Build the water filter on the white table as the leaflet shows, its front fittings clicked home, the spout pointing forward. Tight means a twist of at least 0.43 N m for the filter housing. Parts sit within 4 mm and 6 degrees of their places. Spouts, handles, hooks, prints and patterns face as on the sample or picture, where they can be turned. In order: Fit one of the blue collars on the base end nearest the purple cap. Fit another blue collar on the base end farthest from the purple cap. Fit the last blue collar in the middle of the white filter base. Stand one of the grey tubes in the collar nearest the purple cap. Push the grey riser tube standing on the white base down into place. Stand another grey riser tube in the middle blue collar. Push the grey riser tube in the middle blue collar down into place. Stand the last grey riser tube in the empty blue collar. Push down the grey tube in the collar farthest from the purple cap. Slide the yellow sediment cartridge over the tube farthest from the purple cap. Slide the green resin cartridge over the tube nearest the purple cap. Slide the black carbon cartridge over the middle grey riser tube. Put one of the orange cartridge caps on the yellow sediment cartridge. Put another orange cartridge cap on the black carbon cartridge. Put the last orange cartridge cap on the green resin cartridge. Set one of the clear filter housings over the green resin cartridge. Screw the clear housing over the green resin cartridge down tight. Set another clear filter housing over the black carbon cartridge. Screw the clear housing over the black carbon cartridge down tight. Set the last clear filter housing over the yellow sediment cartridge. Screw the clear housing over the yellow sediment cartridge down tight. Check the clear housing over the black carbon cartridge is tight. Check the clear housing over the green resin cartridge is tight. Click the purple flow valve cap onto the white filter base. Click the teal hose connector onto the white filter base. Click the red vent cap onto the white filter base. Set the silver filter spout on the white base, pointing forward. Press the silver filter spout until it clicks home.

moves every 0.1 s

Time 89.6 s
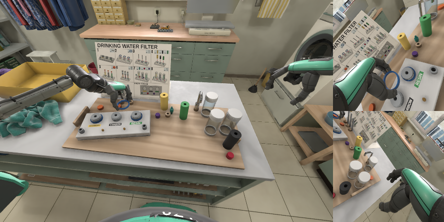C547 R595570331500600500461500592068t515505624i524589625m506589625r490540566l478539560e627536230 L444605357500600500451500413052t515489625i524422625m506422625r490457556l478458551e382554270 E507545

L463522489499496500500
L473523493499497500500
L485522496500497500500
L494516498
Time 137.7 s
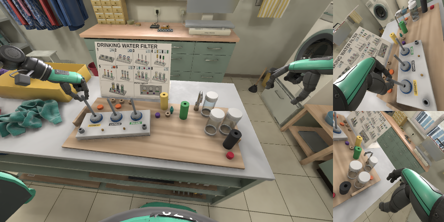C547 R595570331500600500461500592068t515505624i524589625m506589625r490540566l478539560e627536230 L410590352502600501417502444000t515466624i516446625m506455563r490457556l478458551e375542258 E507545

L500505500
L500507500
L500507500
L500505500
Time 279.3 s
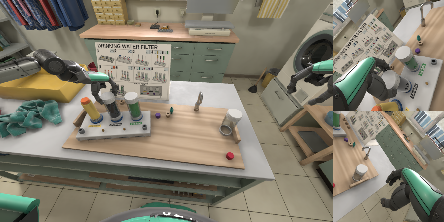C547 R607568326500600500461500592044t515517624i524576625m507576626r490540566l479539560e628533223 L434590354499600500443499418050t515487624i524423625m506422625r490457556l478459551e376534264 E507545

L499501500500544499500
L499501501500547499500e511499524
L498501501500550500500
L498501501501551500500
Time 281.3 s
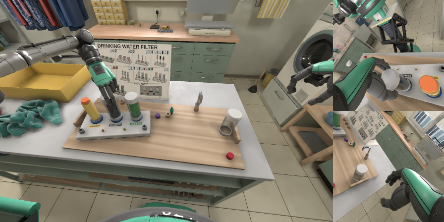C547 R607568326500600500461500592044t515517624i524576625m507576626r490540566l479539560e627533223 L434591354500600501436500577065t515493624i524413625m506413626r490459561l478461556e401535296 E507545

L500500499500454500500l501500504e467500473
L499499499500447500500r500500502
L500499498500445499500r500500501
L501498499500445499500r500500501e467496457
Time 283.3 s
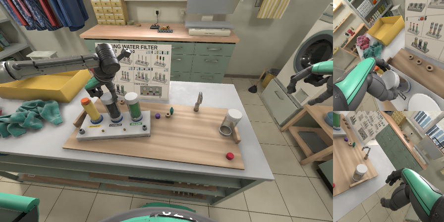C547 R607568326500600500461500592044t515517624i524576625m507576626r490540566l479539560e627533223 L434591354501600502595500470065t515493624i524414625m506413626r490460566l479461560e394533290 E507545

L500501499498445500500e535488528
L499499499499447500500e532480522
L499498500499464500500e522483513
L500498500499485500500
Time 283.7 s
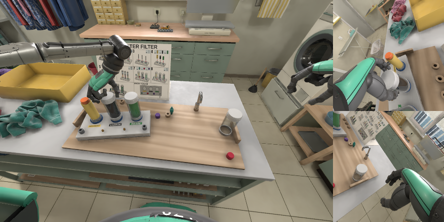C547 R607568326500600500461500592044t515517624i524576625m507576626r490540566l479539560e627533222 L434590354500600501592499539065t515493624i524414625m506413626r490460566l479461560e406526299 E507545

hold
Lt500498500i500502500m500502500
Lt500495500i500505500m500505500
Lt500495500i500505500m500505500
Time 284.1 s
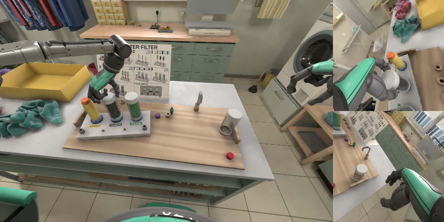C547 R607568326500600500461500592044t515517624i524576625m507576626r490540566l479539560e628533223 L434590354501600500591499542061t515491624i524416625m506415626r490460566l479461560e407526300 E507545

Lt500495500i500505500m500505500
Lt500496500i500505500m500505500
Lt500501500i500505500m500501500
Lt500497500i500501500m500502499
Lt501488499i499504500m500505499r500500498l500500498
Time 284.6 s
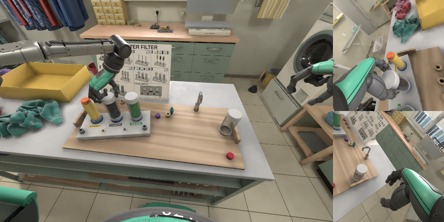C547 R607568326500600500461500592044t515517624i524576625m507576626r490540566l479539560e628533223 L434590354501600500591499542054t515489624i524420626m506419625r490460566l479461560e407526300 E507545

Lt501479497i499508499m500509498r500500497
Lt501477497i499510499m500510498l501500497
Lt501477496i499512498m500512497r500500497
Lr500500497l501499497
Lt502478496
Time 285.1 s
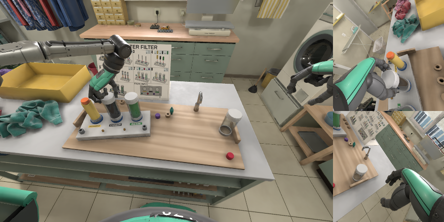C547 R607568326500600500461500592044t515517624i524576625m507576626r490540566l479539560e628533223 L434590354501600500591499542051t515486624i524421625m506420625r490460562l479461556e407526300 E507545

Lr500500497l500500498
Ll500500498
L500499500500501501500r500499497l500500498
Re500501500 L499500500500517500500e495488495
L499500499500538500500l500499498
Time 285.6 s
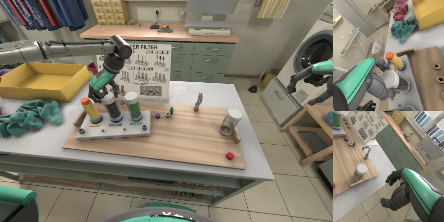C547 R607568326500600500461500592044t515517624i524576625m507576626r490540566l479539560e627533223 L434590354501600500595499532051t515486624i524421625m506420625r490459558l479460553e406524299 E507545

L499500499501549500500m500512498r499499498e476488481
L500500499500552500500
L500500499500552500500
L500500500500552500500t499477496m500511498r500498499l500499499
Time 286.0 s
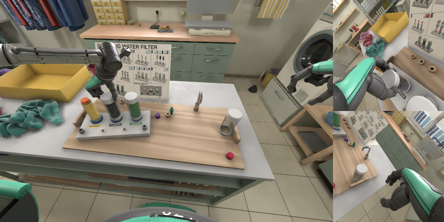C547 R607568326500600500461500592044t515517624i524576625m507576626r490540566l479539560e627533223 L434590354501600500591500459051t517487624i524421625m506421625r490458556l478459551e395521289 E507545

L500500500501552500500
L500500499501552500500
L500500499501552499500
L500500500500552499500
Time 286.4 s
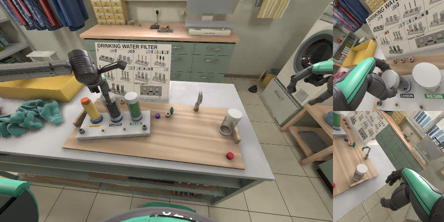C547 R607568326500600500461500592044t515517624i524576625m507576626r490540566l479539560e628533223 L434591354500600500536500407051t516486624i524421625m506421625r490457556l478458551e381527273 E507545

L500500500500550499500
L499500500501547499500
L499500500501544499500
L499500500500542499500
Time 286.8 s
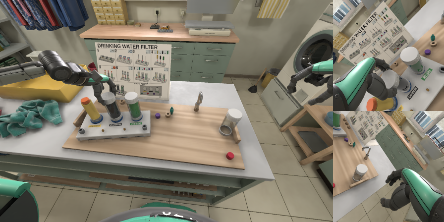C547 R607568326500600500461500592044t515517624i524576625m507576626r490540566l479539560e628533223 L434591354499600500466500406051t516486624i524421625m506420626r490457556l478458551e376531263 E507545

L499500501500540499500
L499500501500541499500
L499500501500543499500
L499500502500545499500
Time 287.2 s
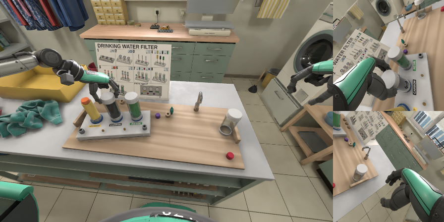C547 R607568326500600500461500592044t515517624i524576625m507576626r490540566l479539560e628533223 L434591354500600500417500444051t516486624i524421625m506421626r490457556l478458551e378531268 E507545

L499500502500549500500
L499500502500552500500
L499500502500552499500t498477496e529497541
L499500502499552499500
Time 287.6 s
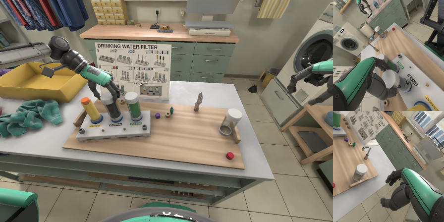C547 R607568326500600500461500592044t515517624i524576625m507576626r490540566l479539560e628533223 L434591354500600501401500515051t517486624i524421625m506421626r490457556l478458551e387531283 E507545

L499500502499552500500
L500500502500541500500t498489499i499506500m500506499
L500500502500520500500t500501500i500501500m500501500
Lt500501500i500499500m500499500
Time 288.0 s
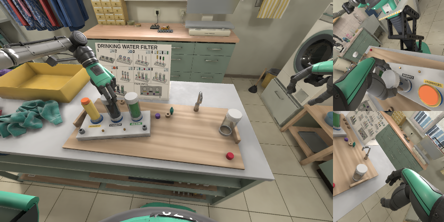C547 R607568326500600500461500592044t515517624i524576625m507576626r490540566l479539560e627533223 L434591354501600501425500566052t517486624i524420626m506419626r490457556l478458551e398531294 E507545

L500500501t500502500i500499500m500499500
L500500501499500501500t499502500i500499500m500499500
Lt499503500i500498500m500498500
Lt499505500i499495500m500495500r500502504l500501503
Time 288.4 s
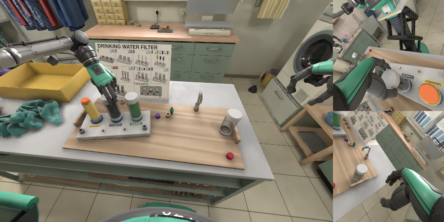C547 R607568326500600500461500592044t515517624i524576625m507576626r490540566l479539560e628533223 L434591354500600500425500566057t517489624i525418626m506417626r490457556l478458551e399531294 E507545

Lt499504500i499495500
Li499497500r500502507l501502506
Lt499501500m500500499r500500504l500501504
L500500499500488500500t499500500i500501500r500500504l500500503
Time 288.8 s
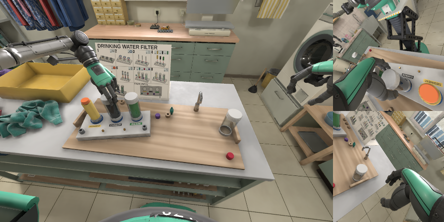C547 R607568326500600500461500592044t515517624i524576625m507576626r490540566l479539560e628533223 L434591354500600500425500566065t516493625i524413626m506413626r490459562l478460556e399531294 E507545

L500500500500468500500r500500502l500500502e477496479
L500499499500453500500r500500502
L500498499500448500500r500500502
L500499499501448499500l501500501
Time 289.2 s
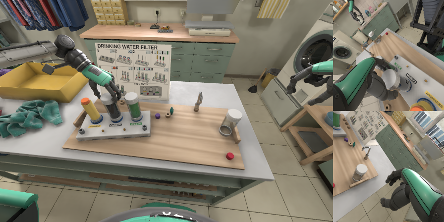C547 R607568326500600500461500592044t515517624i524576625m507576626r490540566l479539560e628533223 L434591354499600500401499512064t515493624i524414626m506414625r490459565l478460558e387531282 E507545

L501499499501448499500r500501501
L501499499500450499500r500501501
L501498500501453499500l500501501
L501499500501456500500
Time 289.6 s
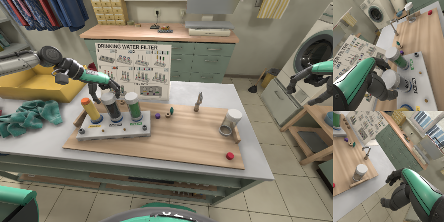C547 R607568326500600500461500592044t515517624i524576625m507576626r490540566l479539560e628533223 L434591354500600500419500441064t515493624i524414626m506414625r490460566l479460559e378532267 E507545

L501499500500458500500
L501500500500458500500
L501499500500457500500e499497500
L500499500500456500500
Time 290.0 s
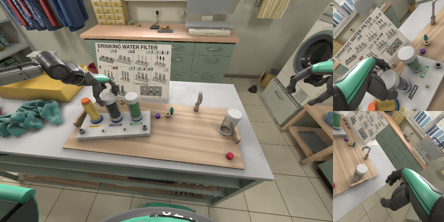C547 R607568326500600500461500592044t515517624i524576625m507576626r490540566l479539560e628533223 L434591354500600500469500405064t515493624i524414626m506414625r490460566l478461559e376533263 E507545

Re500500500 L500499501500454500500e508491517
L499501501500451500500
L499500501500448501500
L499500501499447501500e527486541
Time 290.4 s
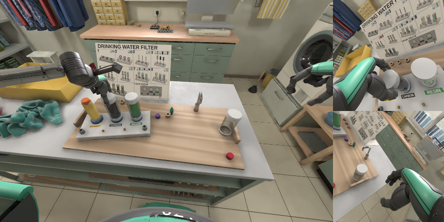C547 R607568326500600500461500592044t515517624i524576625m507576626r490540566l479539560e628533223 L434591354501600501540500408064t515493624i524414626m506414625r490460566l478461559e381529273 E507545

L499500501499447501500
L499500501499447501500
L499499500499448501500e534496536
L499500500498448501500
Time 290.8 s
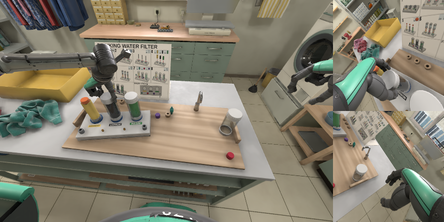C547 R607568326500600500461500592044t515517624i524576625m507576626r490540566l479539560e627533223 L434590354501600502593500463064t515493624i524414626m506414625r490460566l478461559e394525289 E507545

L500500500498447500500e533500528
Re500501499 L500501499498447500500e533492523
L500499499499456501500e526490515
L500498500500476501500
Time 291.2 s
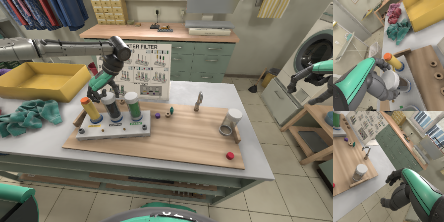C547 R607568326500600500461500592044t515517624i524576625m507576626r490540566l479539560e627533222 L434590354500600501594499535064t515493624i524414626m506414625r490460566l478461559e407523299 E507545

hold
hold
Lt500496500i500504500m500504500
Lt500495500m500505500
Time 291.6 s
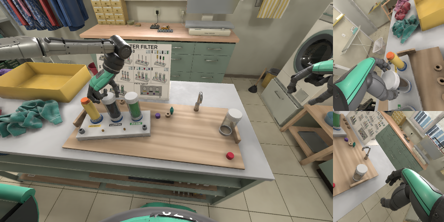C547 R607568326500600500461500592044t515517624i524576625m507576626r490540566l479539560e628533223 L434590354500600500591500541063t515492625i524415626m506415625r490460566l478461559e408523300 E507545

Li500505500
Lt500496500i500505500m500505500
Lt500501500i500505500m500505500
Li500505500m500499500
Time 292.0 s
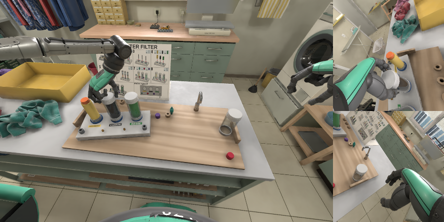C547 R607568326500600500461500592044t515517624i524576625m507576626r490540566l479539560e627533223 L434590354500600500591500541054t515489625i524421626m506420625r490460566l478461559e408523300 E507545

Lt500498500i500501500m500501500
Lt500488499i499503499m500504499r500500498l501500499
Lt501479498i499507499m500509499r500500497l501500497
Lt501477497i499510499m500510498
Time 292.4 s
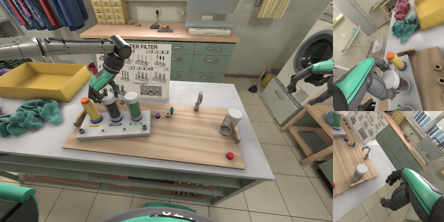C547 R607568326500600500461500592044t515517624i524576625m507576626r490540566l479539560e628533223 L434591354500600500591500541052t515487624i524422625m506420625r490460565l479461558e408523299 E507545

Li499510499r500500497l501500497
Lt501478496i499512498m500513497r500500497l501499497
hold
Lm500512497r500500497l500500498
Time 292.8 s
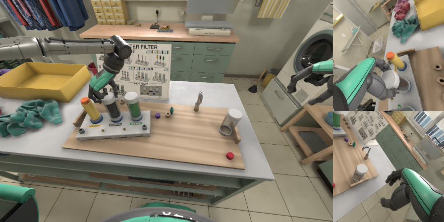C547 R607568326500600500461500592044t515517624i524576625m507576626r490540566l479539560e628533223 L434591354500600500591500541050t515487624i524423625m506421625r490460561l479460554e408523300 E507545

Lt502477496r500500497l500500498
L500499500500508500500
L500500500500528500500
L500500500500545499500t501477496r500499498l500499499e479490484
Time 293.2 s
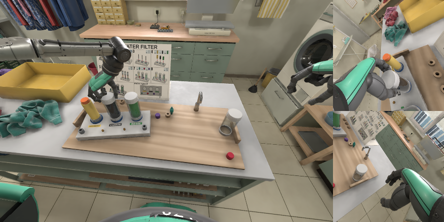C547 R607568326500600500461500592044t515517624i524576625m507576626r490540566l479539560e627533223 L434591354500600500599500514050t516487624i524423625m506421625r490460558l479460553e405522298 E507545

L500500499500551499500
L500500499501552500500
L500500499501552500500t500477496r499499499l500499499e468499470
L501500499500552500500
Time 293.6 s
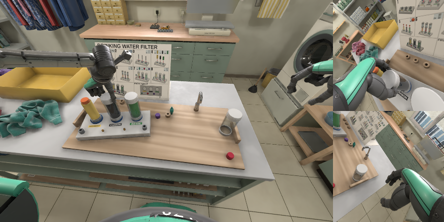C547 R607568326500600500461500592044t515517624i524576625m507576626r490540566l479539560e628533223 L434591354500600500580500440050t517487625i524423625m506421625r490459557l478459551e393520287 E507545

L501500499500552500500
L501500499500552499500t499477496r500498499e467522459
L500499499500552499500
L500499499501551499500
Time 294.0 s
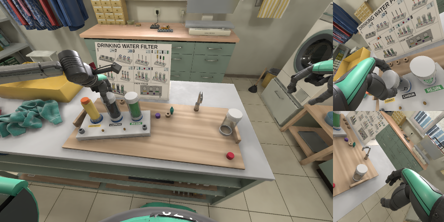C547 R607568326500600500461500592044t515517624i524576625m507576626r490540566l479539560e628533223 L435591354500600499515499401050t516487624i524422625m506421625r490457556l478459551e380527271 E507545

L500499499501547499500
L500499499501544499500
L499499500500542499500
L499499500500540499500
